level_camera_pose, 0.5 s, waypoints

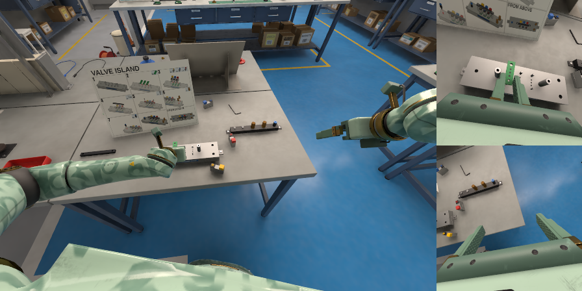R 360 361 326, -4 83 55, 100 1 6, 110. L -176 521 389, -8 68 73, 99 0 12, 17. Base. Camera 602, 0 78 62, 100 0 0
R590590331496583555600501506110 L456630347492568573599500512017 B500500500

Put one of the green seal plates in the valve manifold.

R590590332 L456637347492569572599500512000
